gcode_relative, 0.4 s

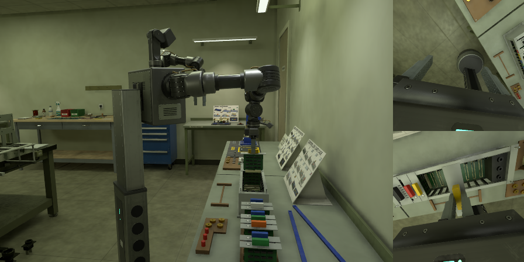R 456 -296 269, -1 0 -100, -62 -78 1, 13. L 521 362 478, 0 0 -100, 0 -100 0, 110. Base. Camera -549 -1492 605, 48 86 -15, 87 -49 -2

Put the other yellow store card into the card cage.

T1 G91 G1 X56.2 Y72.9 Z-2.4 A0.0 B0.0 C0.0 S0.1
